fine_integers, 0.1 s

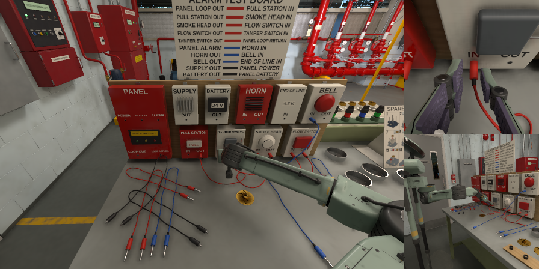R 845 67 85, 76 20 -61, 26 -97 0, 24. Base. Camera 243 21 568, 82 20 -53, 24 -97 0
84536,6698,8457,-27002,-3492,-13205,2384,0,0,0

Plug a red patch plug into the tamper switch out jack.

80586,7683,11157,-28382,-958,-12833,2384,-11,-4,-1
